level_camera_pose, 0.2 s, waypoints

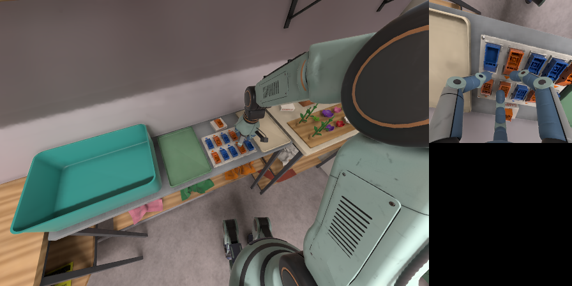R 131 538 392, -3 99 10, -100 -2 -9, 38, tips 0 -27 146, 24 14 146, -24 13 147. Camera 592, 0 83 56, 100 0 0
R533635348497599510400498491038t500500500i500500500m500500500

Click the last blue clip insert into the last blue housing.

R538634360498599512402501479039m500500499
